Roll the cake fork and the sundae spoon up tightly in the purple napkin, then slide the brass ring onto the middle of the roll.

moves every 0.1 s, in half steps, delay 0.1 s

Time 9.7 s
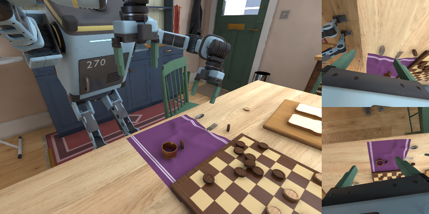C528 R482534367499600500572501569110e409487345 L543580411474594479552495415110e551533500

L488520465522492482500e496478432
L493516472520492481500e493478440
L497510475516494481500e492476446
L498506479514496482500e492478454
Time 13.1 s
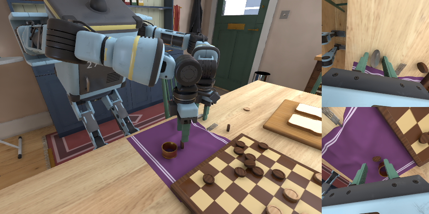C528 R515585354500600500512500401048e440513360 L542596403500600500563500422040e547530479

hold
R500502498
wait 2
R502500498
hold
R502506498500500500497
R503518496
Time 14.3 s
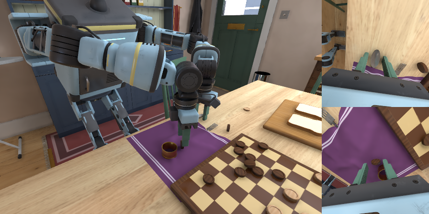C528 R516591353500600500513500401044e442518362 L542596403500600500563500422040e547530479

R502524498 L498508502500500500497
R502518500 L498502502
R500508500 L498498500
R500502500
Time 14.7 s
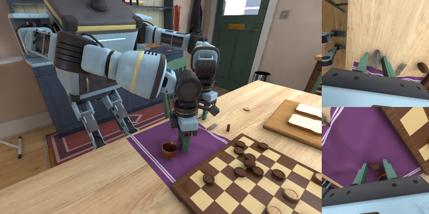C528 R516595353500600500513500401044e442521362 L542596403500600500563500422037e548530479

R500500500
R500500500500500500494 L500500500500500500494
hold
R500500500500500500497
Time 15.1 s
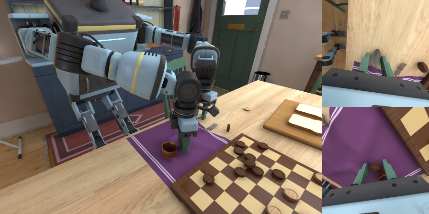C528 R516595353500600500513500401038e442520362 L541596403500600500563500422031e547530479

hold
R500500500500500500494 L500500500500500500494
hold
R500500500500500500494 L500500500500500500494
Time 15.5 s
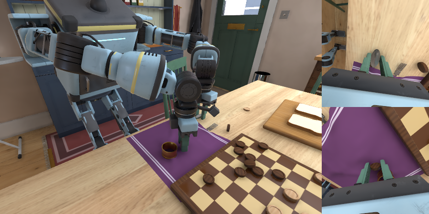C528 R516595353500600500513500401030e442520362 L541596403500600500563500422025e547530479

hold
R500500500500500500494
hold
L500500500500500500494
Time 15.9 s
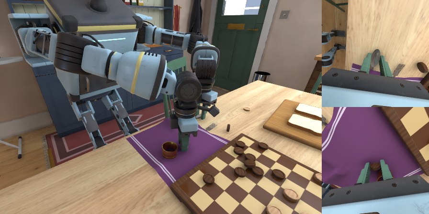C528 R516595353500600500513500401029e442520362 L541596403500600500563500422024e547530479

hold
hold
R500496500 L503500505
R500488500 L508500510
R500476500 L517498515
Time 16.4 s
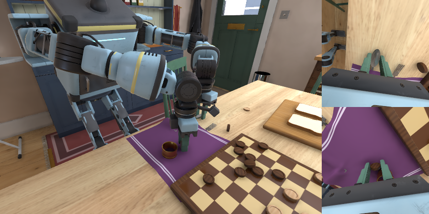C528 R516594353500600500513500401029e442520362 L542596404500600500563499423024e548530480

R500466500 L523498519
R500462500 L525498521
R500464500e502470500 L525500519
R500472500e502478500 L519500516
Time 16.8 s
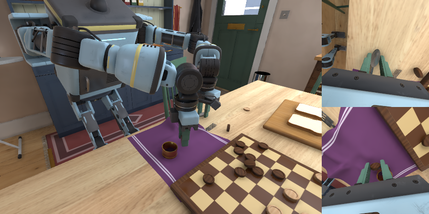C528 R516587353500600500512500401029e441515361 L547596408500600500563500422024e549529484

R500482500 L514500511
R498494500
hold
hold
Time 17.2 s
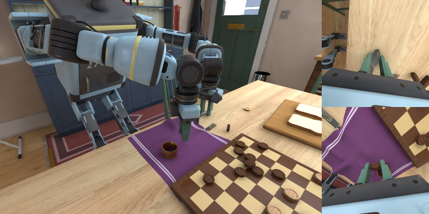C528 R516584353500600500513500401029e441513361 L549596410500600500563500422024e549529486

hold
R487500492 L504500503
R470500478 L511498508
R445498459 L519498516
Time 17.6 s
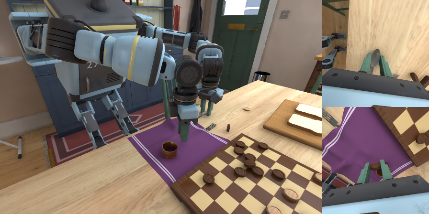C528 R513584351500600500512500401029e438512358 L550596410500600500563500422024e550529487

R425498445 L527498521
R412498435500500500500 L534500527
R409500432 L537500531
R409500434 L538500534
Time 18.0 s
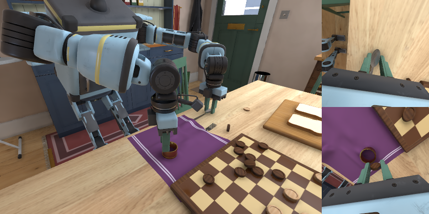C528 R495584338500600500512500401029e421509345 L557596416501600500563499422024e551529492

R410504436e422488461 L541500532502500500500
R425522445e440498473 L541498532
R447540459 L537494529
R471552480 L530488524
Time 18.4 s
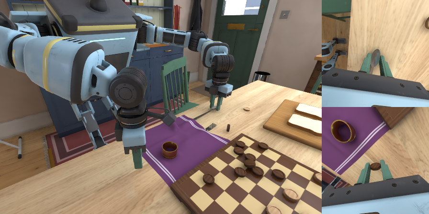C528 R478590326500600501512501401029e408509339 L566595423500600501563500422024e551528497

R491546492 L521482516
R500532500 L512484510
R502516500 L507488505
hold
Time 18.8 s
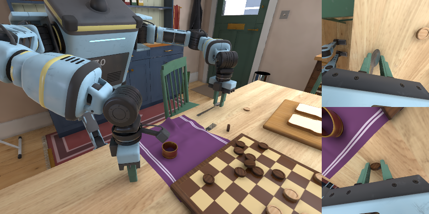C528 R478596325500600500512500401029e408512338 L569592425500600500563500422024e552526499

hold
hold
R500502500500500500510 L494488487
R500502500500500500507 L487476471
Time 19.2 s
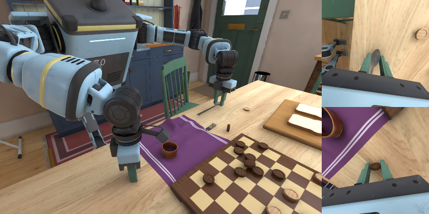C528 R478596325500600500512500401036e408513338 L568591425500600501563500422024e552526499

R500502500 L473464448
R500500500500500500505 L456462431500502500500
L433474420e489486431
L420494418500502500500e483494426
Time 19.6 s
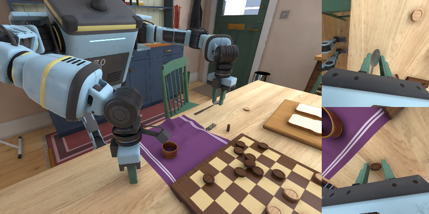C528 R478596325500600500513500401036e408513338 L559584411500600500562500422024e550524487

L412504416500504500500e478500423
L412506416498504500500
R500494500 L412504416498504500500
R500486500 L414506417
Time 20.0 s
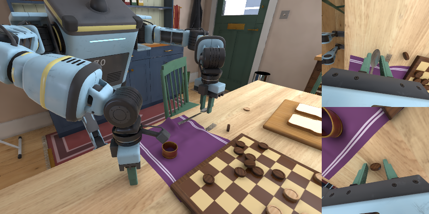C528 R478595325500600500513500401044e408513338 L538585391500600500560500420024e544524470

R500474500 L417506419500504500500
R500464500 L424512427
R500456502 L446536451
R501454504500498498495 L472556476
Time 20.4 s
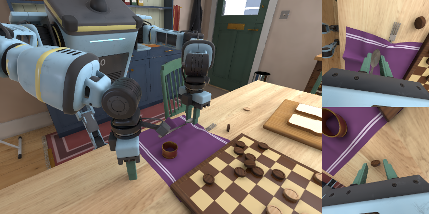C528 R478587326500600500513500401044e406509338 L524591378500600501559501419024e535527454

R508460510501492492500 L493548493
R514466513505482483494 L500522498498502500514
R515474517511472474500 L500506500
R517478519514466466494 L500502500500500500500
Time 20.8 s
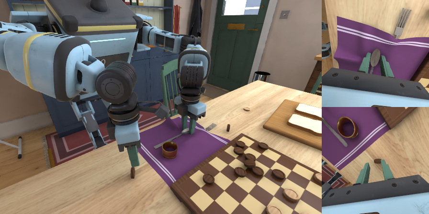C528 R481581329515599507528503404028e401507337 L524595377500600500558500419038e533530453

R520484524515464464500
R521486528515464464494 L502498500
R520488526514466466500e471526493 L502488502
R516488521512472470495 L504476503
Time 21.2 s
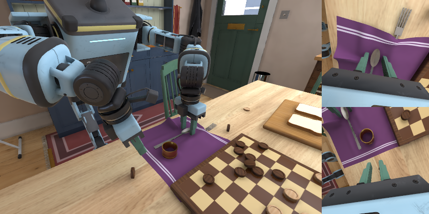C528 R485578334535591523552502415016e392512334 L524594377500600500559500419038e533530453

R511492516508480479500 L512464502
R508496512507488487500 L525456507500498500497
R516500513503494494500 L555472512
R527504519 L580492517500496500500
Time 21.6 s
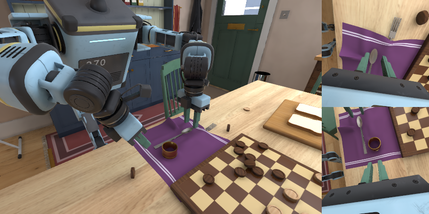C528 R487577337540587529559500419016e391516334 L530587379501600500559500419035e536526455

R550510536 L586506518
R568514549 L576506516500496500500
R582514560 L555504512
R590514564e588504529 L533502508
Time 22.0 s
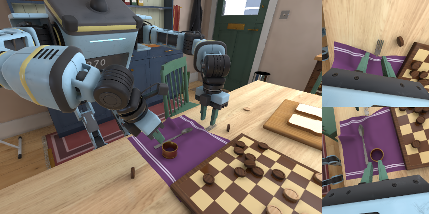C528 R503580348540587529559500419016e404517337 L547588382500600500561500421035e538526458

R590520564e591506535 L516502503500500500500
R583526558
R553550541
R527568519
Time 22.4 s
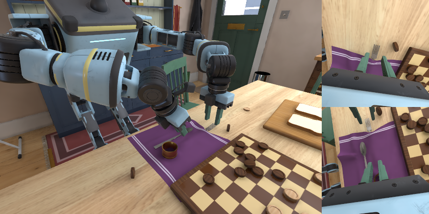C528 R517586358540587529559500419016e421521344 L548588383500600500561500421035e538526459

R507562505
R502540500500500498500
R500520498
R498512500
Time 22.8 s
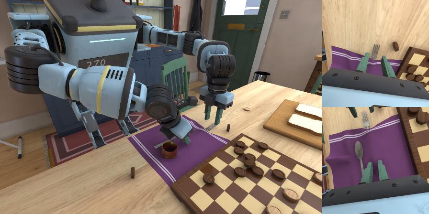C528 R518596359540587529559500419016e423527346 L548588382500600500561500421035e538526459

hold
hold
hold
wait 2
R500502500 L500514500500500500497
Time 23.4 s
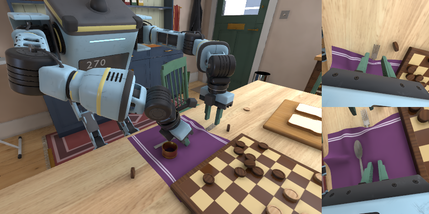C528 R518596359541587529559500419016e422527346 L548588382500600500561500421035e538526459

R500504500 L498528500500500500496
R500506500 L498536500
R500508500 L500532500
R500510500 L500524500
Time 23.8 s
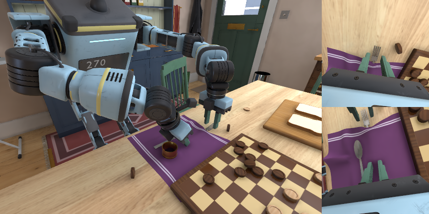C528 R518596359541586529559499419016e422527346 L548595383500600500561500421031e537530458

R500512500 L500514500
hold
L500502498
L500500498500500500494
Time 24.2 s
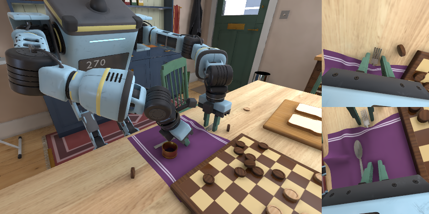C528 R518596359541586529559499419016e422527346 L547596383500600500561500421031e537531458

hold
hold
L502500498500500500497
L502500498500500500494
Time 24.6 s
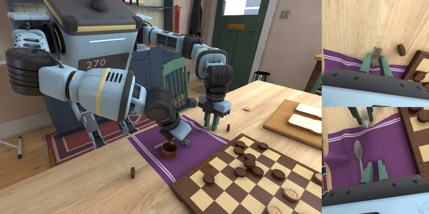C528 R518596359541586529559499419016e422527346 L547596383500600500561500421022e537531458

L500500500500500500494
L500500500500500500494
hold
L502500498500500500494
hold
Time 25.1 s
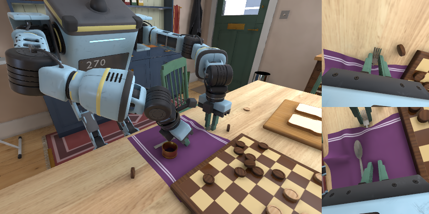C528 R518596359541586529559499419016e422527346 L548596383501600500561500421018e537530458

hold
L504500501
L507500505
L513498508
L518498512
L522500514
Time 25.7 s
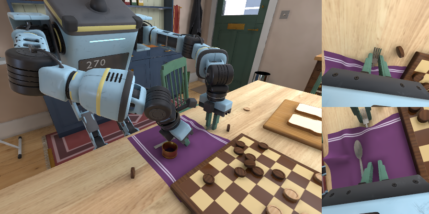C528 R518596359541586529559499419016e422527346 L549596384501600500561500421018e538530460

L521502516
L519500516
L520500514
L517500509
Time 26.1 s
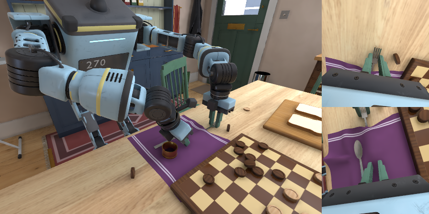C528 R518596359541586529559499419016e422527346 L554596387501600500561500421018e540530463

L511502506
hold
hold
hold
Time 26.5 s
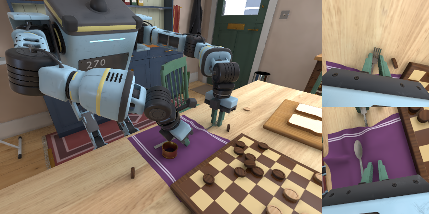C528 R518596359541586529559499419016e422527346 L555596389501600500561500421018e541530463

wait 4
L507500503
L517500509
L527500517
L532500524
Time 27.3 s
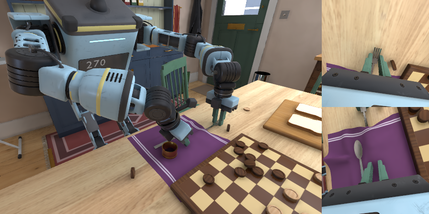C528 R518596359541586529559499419016e422527346 L558596391501600500561500421018e541530465

L536500527
L538502527
L538502527
L537500529
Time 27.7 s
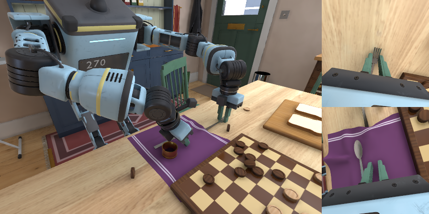C528 R518596359541586529559499419016e422527346 L566596397501600500561500421018e544530470

L538496527
L536492525
L527492519
L518494514
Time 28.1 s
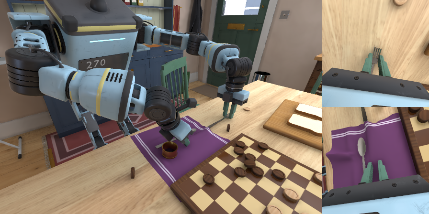C528 R518596359541586529559499419016e422527346 L573594403501600500561499421018e546529474

L509498506
hold
hold
hold
R500494500 L494486499
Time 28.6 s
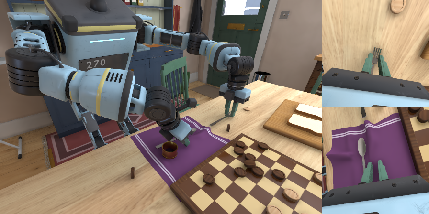C528 R518596359541586529559500419016e422527346 L574594403501600500561500421018e546529474

R500472500 L484470497
R496436499 L463454489
R480418498499500504500 L443452479
R440442493494500509500e458442474 L421468465
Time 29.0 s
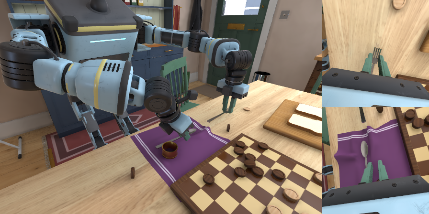C528 R515583359539587529559500419016e420520344 L565584400501600500561499421018e547525475

R403480488489500516500e435444467 L405492454502502502500e486492467
R381502486486500518500e423454467 L398502446
R375506485486500520500e420460473 L400502445500502500500
R372508486486500520500e422462479 L400504449500502500500
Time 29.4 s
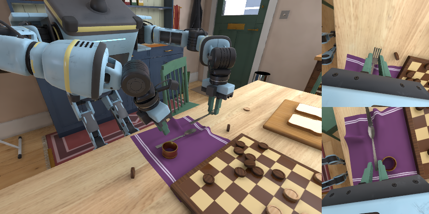C528 R493583356529593521559500419016e404510337 L546585390500600501560501420018e543524467

R375504485484498519500e422464483 L400500447
R377508485486498520500e425476488 L402506449500502500500
R385508487488500520500 L409504453
R412502490489500514500 L432500463498502502500
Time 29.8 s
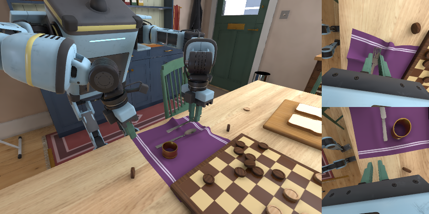C528 R467584353516598511559500419016e388504335 L525585379501600501559500419018e536524455

R442506493494500511500 L457504480
R472502497497500506500 L481500490
hold
hold
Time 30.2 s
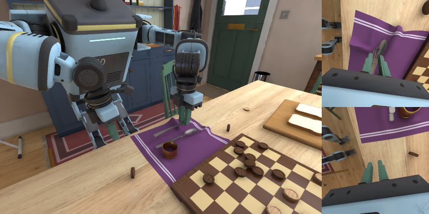C528 R459584353512599508559500419016e383503334 L519585376500600500559500419018e533525452

hold
hold
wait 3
L506510491500506498500
L512520482500510498500
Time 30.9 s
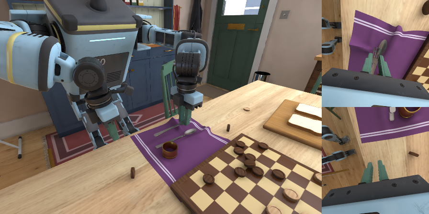C528 R460584353511599508559500419016e383503334 L520586376500600500558500418018e533525451

R500500500 L510536481500510500500
L508544487500508500500
L505534493
L503516496500502500513
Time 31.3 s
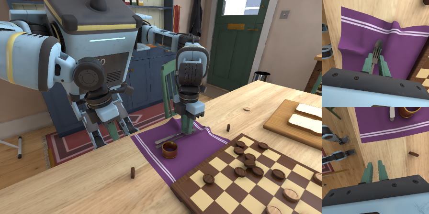C528 R460584353511599508559500419016e383503334 L522594373500600501553500415018e529529448

hold
hold
L500500500
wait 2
R502500502 L500498500
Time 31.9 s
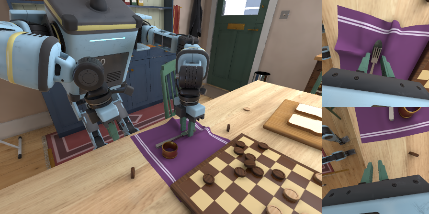C528 R460584353511599508559500419016e383503334 L522594373500600500553500415031e529529448

R507502505500500502500 L500486500
R516506513497502504500 L501474504
R530510526495504505500e555490508 L506464521
R546516539495506507500 L512464543
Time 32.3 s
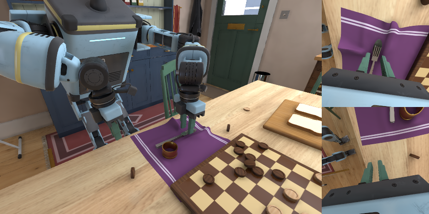C528 R463586355509599506558500418016e389502335 L522589374500600500553500415031e532527450

R558520549494506511500 L521478573
R563522553492506511500 L525498594
R551536544494506509500 L525524594
R535544531497504507500 L518538577
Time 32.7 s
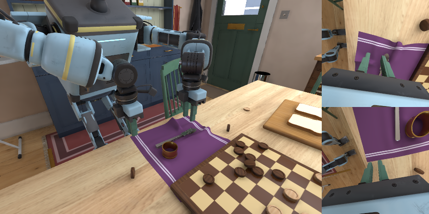C528 R476592366501600501554500416016e409504340 L528589394501600500553500415031e543527467

R518538514497502504500 L508544542
R507524503 L504540513
R500514500 L500528500e496506499
R500508500 L500514498
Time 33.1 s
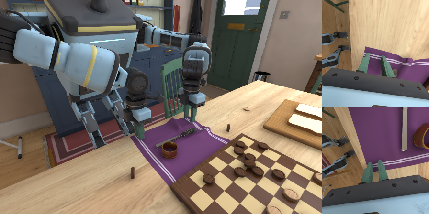C528 R477597367500600500553500415016e414507342 L529596397500600500553500415031e545530472

hold
L500506502
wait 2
R498502500 L499506504
R498504500 L497506506500498500500
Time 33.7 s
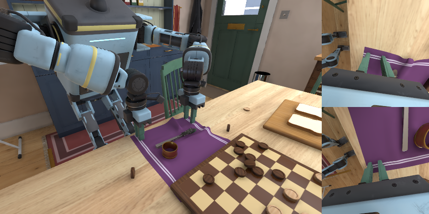C528 R477597367500600500553500415016e414507342 L529596397500600500553500415031e545530472

R498504498 L495506507500496500500
R496506497500498500500 L494506511502496500500
R493506495500494500500 L493506513502494500500
R489506494500494500500 L491506515502494500500
